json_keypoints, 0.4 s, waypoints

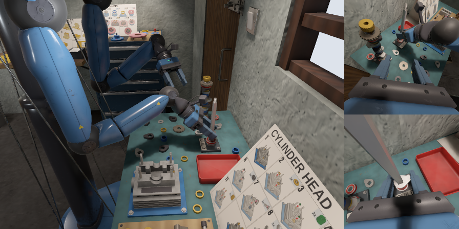R 518 -57 79, 75 -13 -64, -17 -98 0, 44. L 388 130 199, 41 -64 -65, -85 -53 0, 58. Base. Camera 365 -721 589, -1 84 -54, 100 -1 -2
{"right": {"points": [427.9, -41.5, 156.7, 524.0, -25.6, 79.5, 512.7, -89.0, 79.3]}, "left": {"points": [338.9, 206.9, 276.4, 354.9, 108.9, 198.6, 420.6, 150.2, 198.8]}, "base": [0.0, 0.0, 0.000]}

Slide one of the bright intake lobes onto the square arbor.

{"right": {"points": [427.2, -42.2, 131.2, 522.3, -31.2, 53.8, 512.7, -85.3, 53.8]}, "left": {"points": [338.8, 206.7, 276.4, 354.8, 108.7, 198.6, 420.5, 149.9, 198.9]}, "base": [0.1, -0.2, 0.000]}
